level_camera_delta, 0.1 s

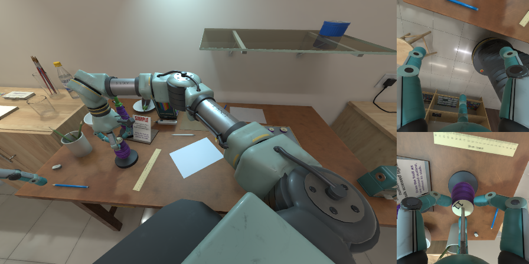R -319 435 400, 0 100 0, -58 0 -82, 45, tips 0 -31 132, 26 15 132, -27 15 132. L -449 338 126, 0 100 0, 75 0 66, 142, tips 0 82 147, 71 -41 147, -71 -41 147. Base. Head -41 43. Camera 548, 0 69 73, 100 0 0

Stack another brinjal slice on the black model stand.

R504468500t500500500i499500500m500500500 L500500500 B500500500
